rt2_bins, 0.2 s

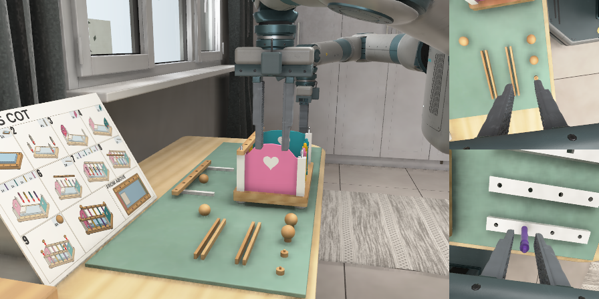R 427 -359 87, 0 0 -100, 0 -100 0, 35. L 441 275 207, 0 0 -100, -100 0 0, 35. Base. Camera 343 985 374, 25 -94 -24, -97 -25 0

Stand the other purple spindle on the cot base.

0 128 128 128 128 128 128 186 128 128 128 128 128 128 185 128 128 128
